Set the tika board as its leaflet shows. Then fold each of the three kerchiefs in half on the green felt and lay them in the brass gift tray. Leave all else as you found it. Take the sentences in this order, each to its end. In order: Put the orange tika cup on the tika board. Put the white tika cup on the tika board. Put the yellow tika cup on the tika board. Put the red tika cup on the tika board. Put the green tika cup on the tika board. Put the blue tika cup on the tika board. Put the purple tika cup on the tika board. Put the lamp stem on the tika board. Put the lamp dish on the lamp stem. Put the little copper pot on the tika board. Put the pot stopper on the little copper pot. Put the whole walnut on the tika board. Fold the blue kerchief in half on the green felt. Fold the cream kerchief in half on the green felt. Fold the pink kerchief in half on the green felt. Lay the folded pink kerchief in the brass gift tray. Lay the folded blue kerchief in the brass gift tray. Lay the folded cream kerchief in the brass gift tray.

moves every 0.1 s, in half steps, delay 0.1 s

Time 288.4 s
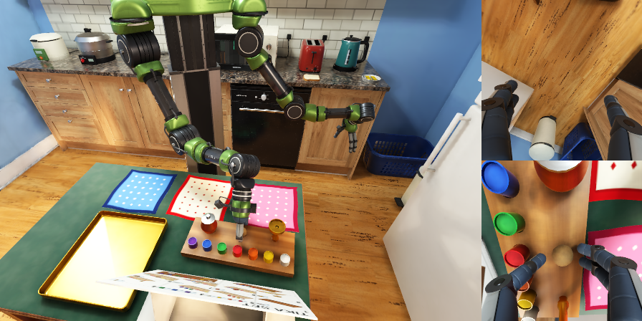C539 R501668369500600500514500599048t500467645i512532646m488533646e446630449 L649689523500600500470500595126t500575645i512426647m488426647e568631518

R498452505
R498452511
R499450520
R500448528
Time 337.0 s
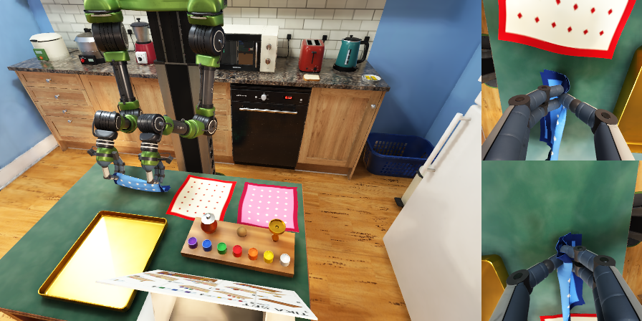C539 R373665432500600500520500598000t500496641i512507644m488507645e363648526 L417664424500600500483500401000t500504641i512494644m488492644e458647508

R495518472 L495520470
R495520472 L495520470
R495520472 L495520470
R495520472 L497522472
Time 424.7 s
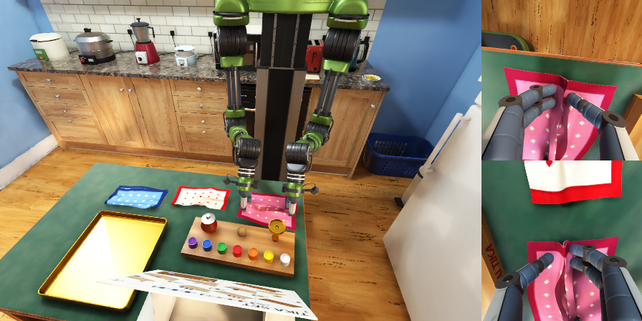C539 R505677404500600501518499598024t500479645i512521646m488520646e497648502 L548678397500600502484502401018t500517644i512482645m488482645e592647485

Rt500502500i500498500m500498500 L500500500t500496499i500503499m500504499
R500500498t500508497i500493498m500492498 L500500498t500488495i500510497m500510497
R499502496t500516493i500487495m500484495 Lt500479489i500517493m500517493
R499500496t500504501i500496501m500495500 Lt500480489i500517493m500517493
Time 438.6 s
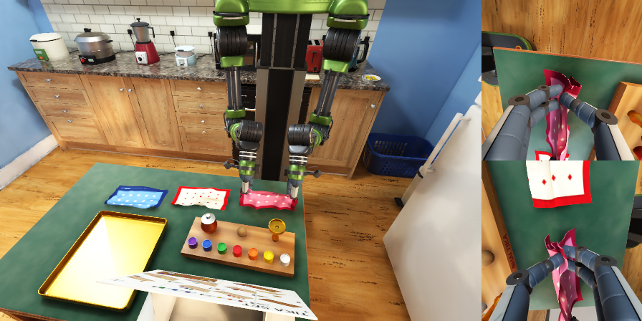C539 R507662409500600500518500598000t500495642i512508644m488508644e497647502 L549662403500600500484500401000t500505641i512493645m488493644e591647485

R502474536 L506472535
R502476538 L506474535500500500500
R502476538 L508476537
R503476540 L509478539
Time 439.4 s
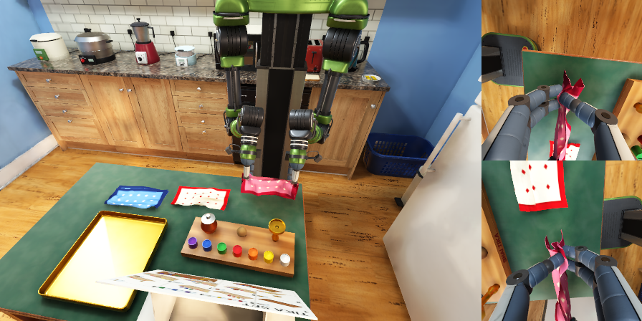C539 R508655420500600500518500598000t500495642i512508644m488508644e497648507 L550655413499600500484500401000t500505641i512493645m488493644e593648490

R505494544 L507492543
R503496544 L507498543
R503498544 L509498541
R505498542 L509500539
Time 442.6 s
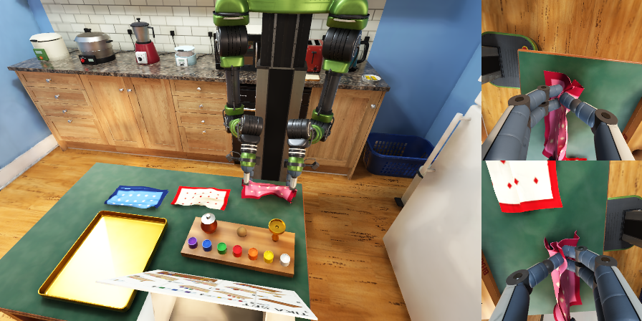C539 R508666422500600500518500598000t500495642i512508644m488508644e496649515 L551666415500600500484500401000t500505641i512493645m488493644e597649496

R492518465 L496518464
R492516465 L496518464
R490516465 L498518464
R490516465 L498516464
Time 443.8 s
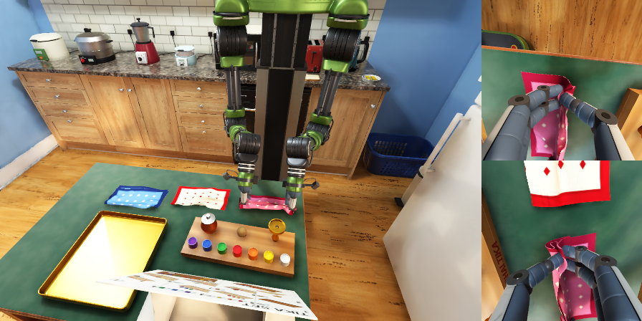C539 R505674405500600500518500598000t500495642i512508644m488508644e497648502 L548674398500600500484500401000t500505641i512493645m488493644e592647485

R491512473 L497512470
R492508479 L500508478
R493506485 L501506484
hold
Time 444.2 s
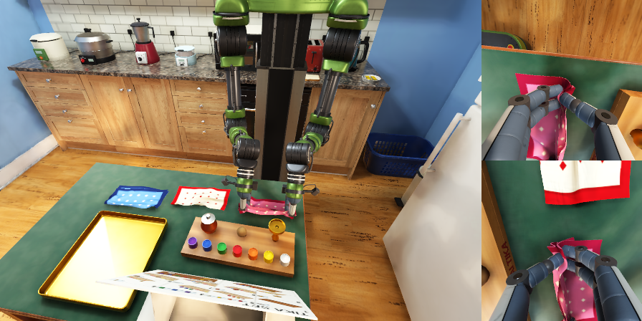C539 R504676400500600500518500598000t500495642i512508644m488508644e497647499 L547676393500600500484500401000t500505641i512493645m488493644e590646482

L501504496
R496502499
hold
hold
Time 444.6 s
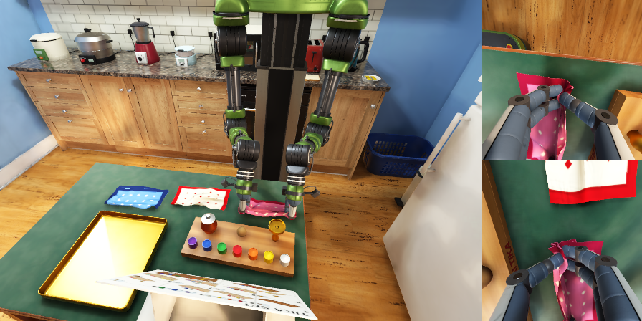C539 R504676399500600500518500598000t500495642i512508644m488508644e497646498 L547676391500600500484500401000t500505641i512493645m488493644e590646481

hold
R500500500t500515491i500487494m500486493
R502500500t500504498i500495498m500495498
R504500499t500492502i500505501m500505501
R502500498t500488504i500508502m500509502
R501500496t500484504i500512503m500513502
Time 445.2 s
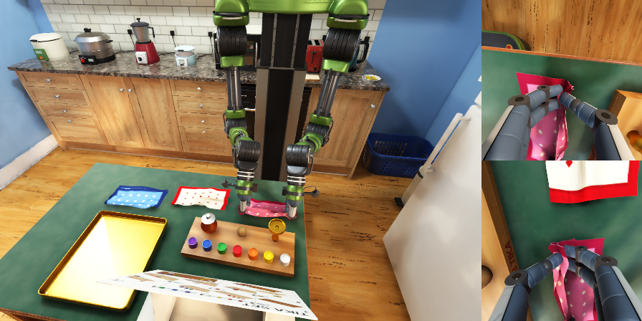C539 R504676398500600500518500598001t500492642i512510644m488509645e497646498 L547676391500600500484500401000t500505641i512493645m488493644e590646481

R499500496t500490503i500508502m500508502
R499500496t500493501i500507501m500507501
R499500496
R499500494t500495500i500505500m500505500
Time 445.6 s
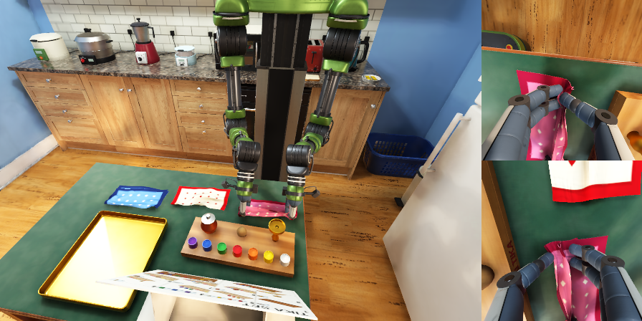C539 R504676397500600500518500598024t500479646i512520647m488520647e497646497 L547676391500600500484500401000t500505641i512493645m488493644e590646481

Rt500497500i500503500m500503500
R499500496t500495500i500505500m500505500
R501498496t500497500i500503500m500503500
R501498496t500495500i500505500m500505500
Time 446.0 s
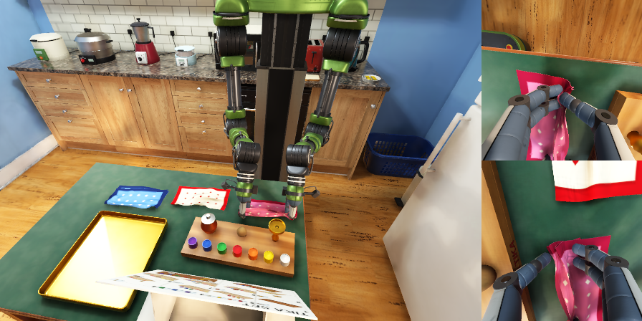C539 R504677396500600500518500598034t500474646i512525647m488525647e497646496 L547676391500600500484500401000t500505641i512493645m488493644e590646481

R501498496
R499500496
hold
hold
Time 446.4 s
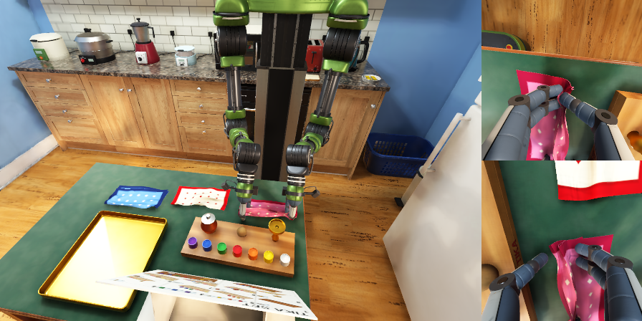C539 R504677396500600500518500598041t500470646i512529647m488529647e497646495 L547676391500600500484500401000t500505641i512493645m488493644e590646481

R500498502
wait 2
R501494504496500501500t500502500i500499500m500498500
R501488506492500501500t500502499
R501484508488500502500t500505499i500496499m500496499
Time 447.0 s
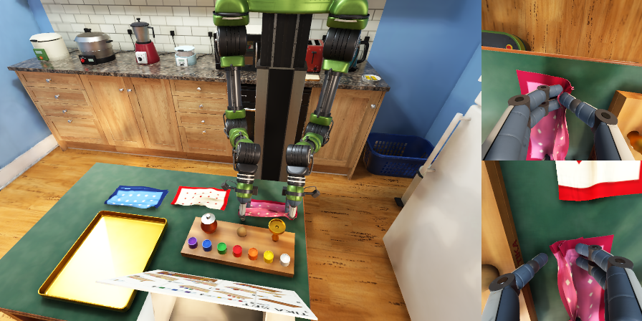C539 R504676395500600500518500598041t500470646i512529647m488529647e497646495 L547676391500600500484500401000t500505641i512493645m488493644e590646481

R501484508488500502500i500496500m500496500
R502488510490500502500t500504499i500496499m500496499
R504490510492500501500t500510497i500492498m500491498
R504494510t500502500i500498500m500499500
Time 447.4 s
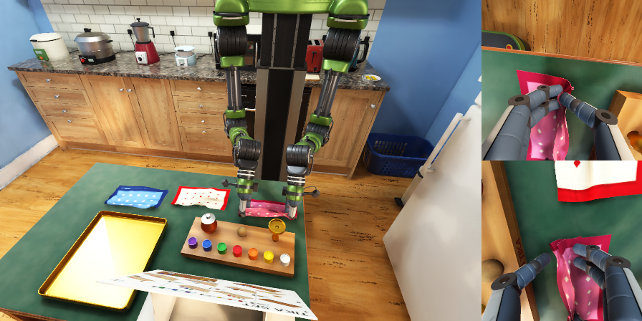C539 R504675396499600494518506598034t500474645i512525647m488525647e497647499 L547676391500600500484500401000t500505641i512493645m488493644e590646481

R504496510496500501500t500506499i500495499m500495499
R504496510496500501500t500499502i500499501m500499501
R504498511496500501500t500502502i500497501m500497501
R502502510t500499501i500500501m500500501
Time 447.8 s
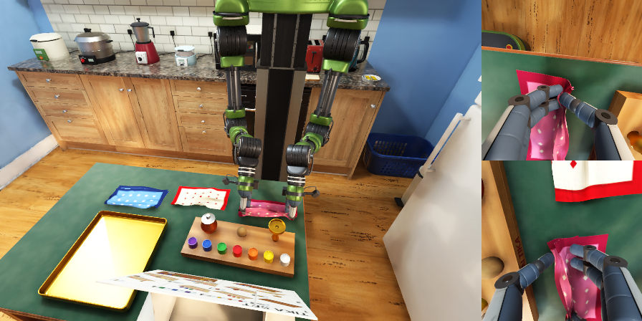C539 R505674398498600491518509598022t500481644i512520646m488520646e497647501 L547676391500600500484500401000t500505641i512493645m488493644e590646481

R501508506498500500500t500507498i500494499m500494499
R501512504t500502499i500498499m500498499
R500514502t500506498i500495498m500495498
R500510498t500499501i500501500m500500501
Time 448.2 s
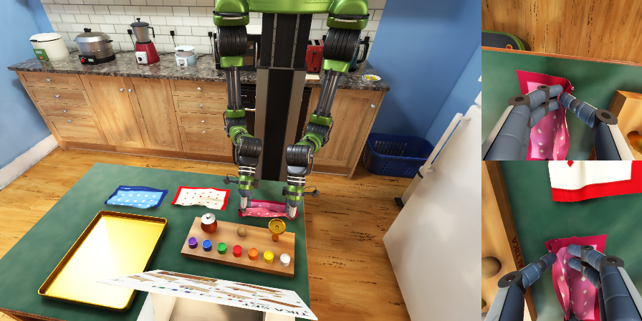C539 R505675398498599490518510598016t500484644i512517646m488516646e497648503 L547676391500600500484500401000t500505641i512493645m488493644e590646481

R499504496t500505498i500496499m500496499
R499502494502500500500t500500501i500500501m500499501
R499500492t500501501i500498501m500496500
R499500492t500500502i500498501m500497501
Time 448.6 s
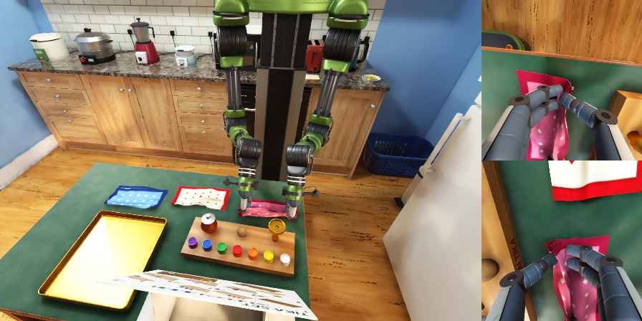C539 R505676398498599490518510598010t500487643i512515645m488514646e497648503 L547676391500600500484500401000t500505641i512493645m488493644e590646481

R499500492502500500500t500502502i500497501m500496501
R499502494t500503501i500496500m500496500
R499500494t500504500i500495500m500495500
Rt500505500i500495500m500494500
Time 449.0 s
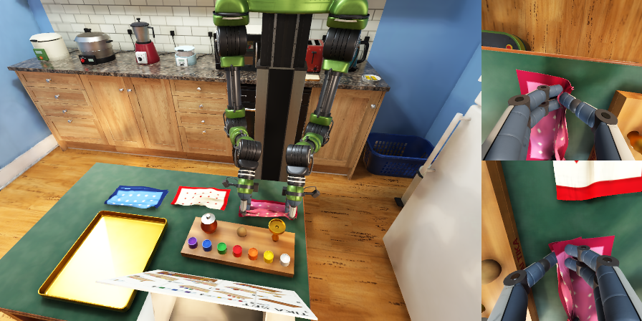C539 R505676396498600491518509598006t500488646i512513647m488510647e497647501 L547676391500600500484500401000t500505641i512493645m488493644e590646481

Rt500505500i500495500
Rt500505500i500495500m500494500
Rt500506500i500494500m500493500
Rt500502499i500493499
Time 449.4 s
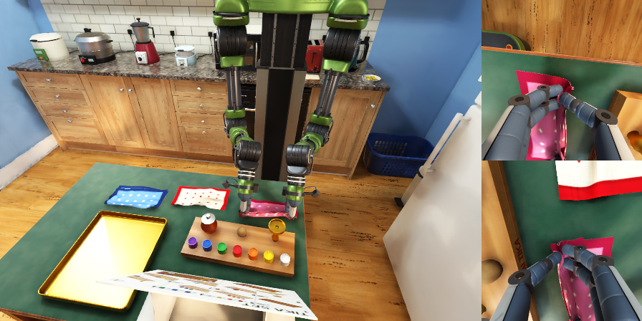C539 R504676396498600491518509598000t500492646i512509647m488507648e497647500 L547676391500600500484500401000t500505641i512493645m488493644e590646481

Ri500492499m500495498
Rt500512495i500491496m500489495
Rt500523489i500485492m500482491
Rt500531482i500478487m500475486
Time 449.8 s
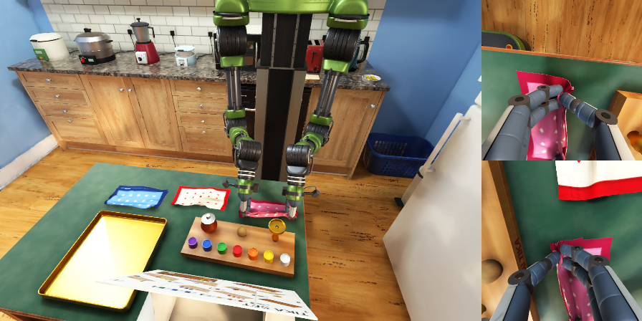C539 R504676396498600491518509598000t500490647i512506648m488505648e497647500 L547676391500600500484500401000t500505641i512493645m488493644e590646481

Rt500531481m500474485
hold
Rm500475486
hold
hold
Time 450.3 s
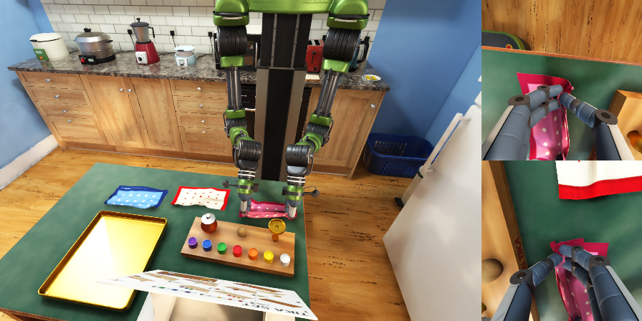C539 R505676396498600491518509598000t500494646i512505647m488504648e497647500 L547676391500600500484500401000t500505641i512493645m488493644e590646481

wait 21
R498496502 L502494502
R500492502502500500500 L502490502
R501484504 L503484504
R501476506504500499500 L503478506
R502468510 L503472508
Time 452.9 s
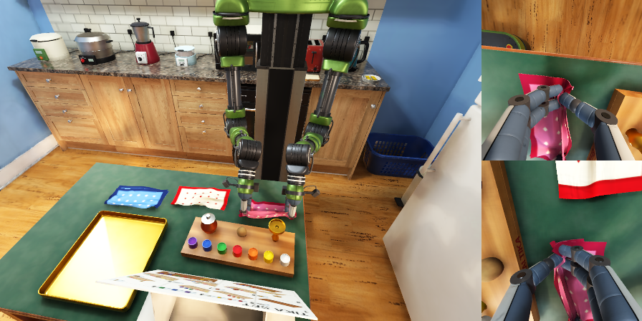C539 R505675396499600492518508598000t500494646i512504646m488504648e497647499 L547676391500600500484500401000t500505641i512493645m488493644e590646481

R502464514504502499500 L504468510
R503464516504500499500 L504466511
R503464518504500499500 L504466513
R503464520504500499500 L503466516
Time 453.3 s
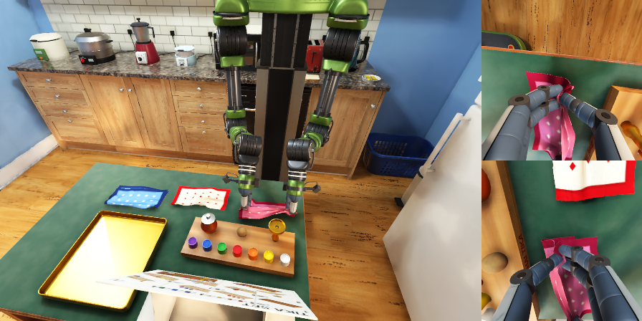C539 R505670397499600494518506598000t500494646i512504646m488503648e497646498 L547671393500600500484500401000t500505641i512493645m488493644e589646481

R504466522 L503468518
R504468522 L503472518
R504474522502500502500 L503476518
R503480518 L502480514
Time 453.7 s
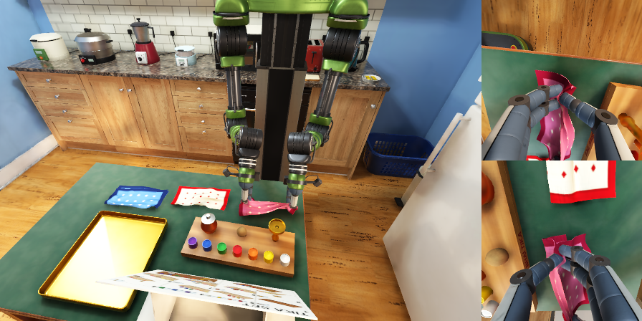C539 R506665400499600495518505598000t500494646i512504646m488503648e498646498 L548666395500600500484500401000t500505641i512493645m488493644e589646481

R502486514 L504484511
R502490510
hold
hold
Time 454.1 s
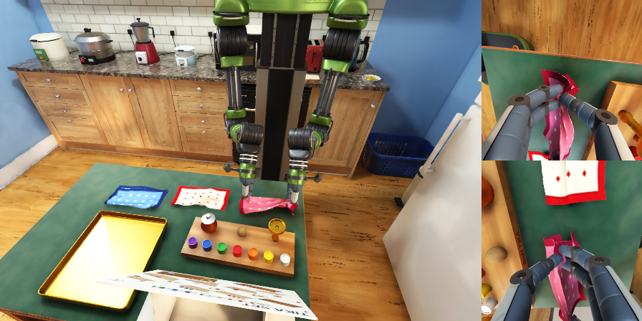C539 R506662403499600496518504598000t500494646i512504646m488503648e498646498 L548663397500600500484500401000t500505641i512493645m488493644e589646481

hold
R498494502 L501494504
R499488504502500500500 L501490504
R501480506 L501482506
R501474508504500499500 L501478508
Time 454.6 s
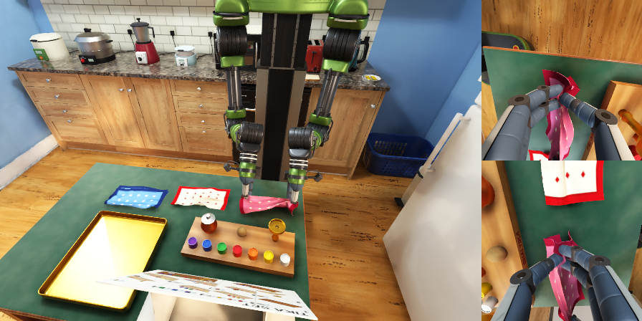C539 R506662403499600496518504598000t500494646i512504646m488503648e498646498 L548663397500600500484500401000t500505641i512493645m488493644e589646481

R502470512 L502472512
R502466514504500499500 L503470516
R503466518 L503470518
R505468519504500499500 L503472520
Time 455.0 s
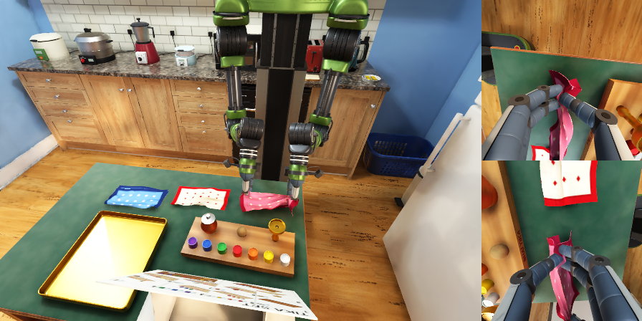C539 R507657404499600498518502598000t500494646i512504646m488503648e498646496 L548659398500600500484500401000t500505641i512493645m488493644e589646481

R504470524 L504474522
R504472524 L504478524
R505474528 L504480526
R505476532 L505482528
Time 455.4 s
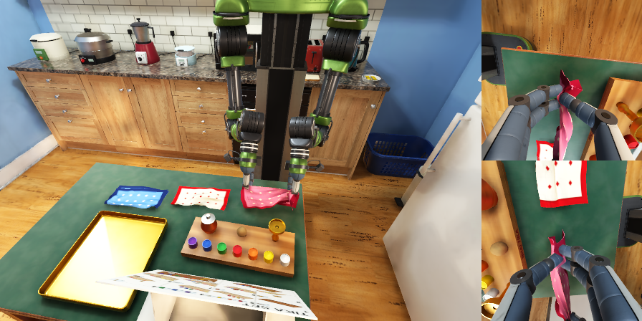C539 R507652408499600500518500598000t500494646i512504646m488503648e499646495 L549655401500600500484500401000t500505641i512493645m488493644e589646481

R506480535 L505482532
R506482537 L508484533
R507484539 L506486535
R507488539 L506488535
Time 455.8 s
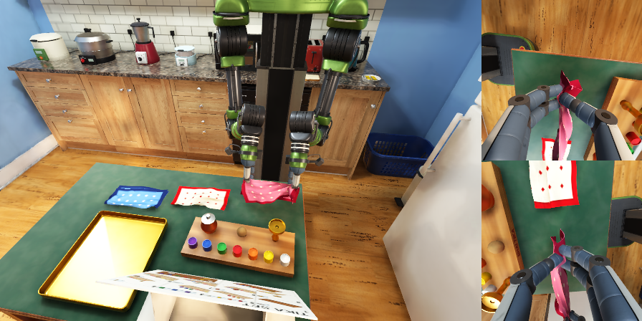C539 R508649413499600500518500598000t500494646i512504646m488503648e499646497 L549652406500600500484500401000t500505641i512493645m488493644e589646483

R507490539 L506492537
R507494539 L506494535
R507498541 L506498535
R507498541 L506498535
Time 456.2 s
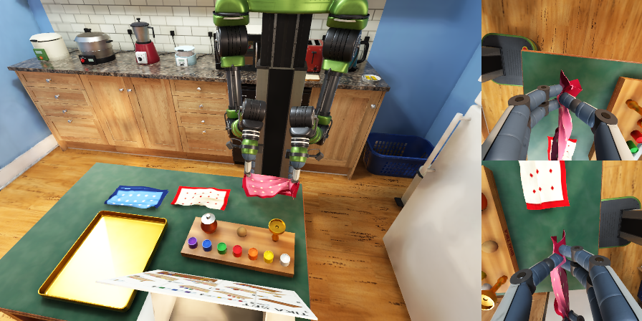C539 R509648419499600500518500598000t500494646i512504646m488503648e499647501 L550651411500600500484500401000t500505641i512493645m488493644e591647486

R505500542 L506500537
R507500539 L506498537
R506504537 L506500537
R506510534 L506500535
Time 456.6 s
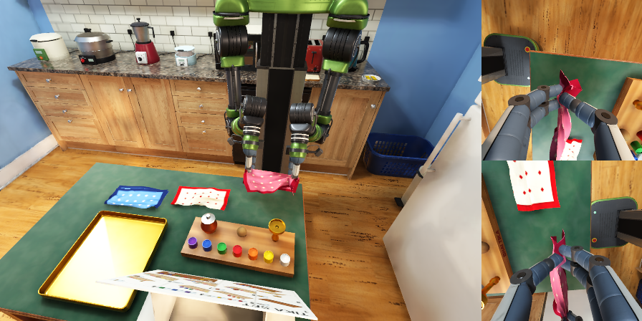C539 R510647425499600500518500598000t500494646i512504646m488503648e498648506 L551651417500600500484500401000t500505641i512493645m488493644e593648490

R504516522 L506502534
R502522510 L507506531
R499522492 L504512526
R496522478 L503518518
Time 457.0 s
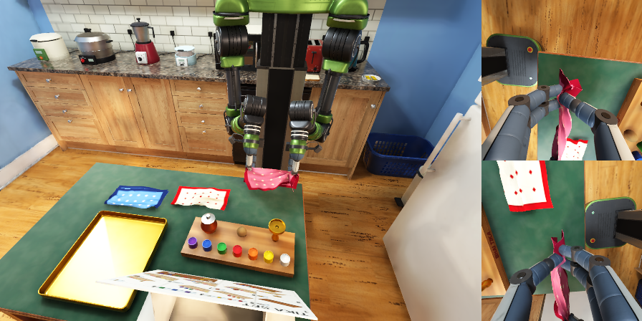C539 R511650429499600500518500598000t500494646i512504646m488503648e497649510 L552651422500600500484500401000t500505641i512493645m488493644e595649494

R497520470 L501522504
R497522468 L498524490
R496524474 L497526484
R497528482 L497526484
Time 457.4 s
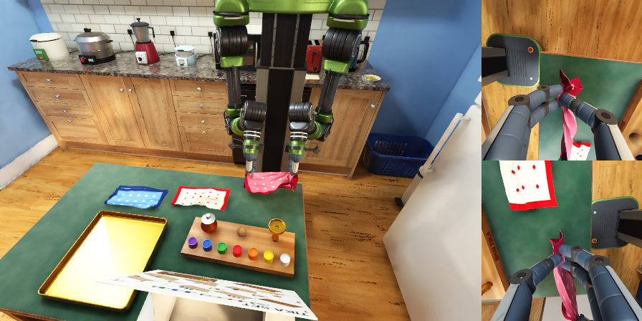C539 R510653425499600500518500598000t500494646i512504646m488503648e497649509 L552654423500600500484500401000t500505641i512493645m488493644e597649496

R496528490 L498526488
R499528496 L499524494
R500522498 L499520496
R500518500 L500514500
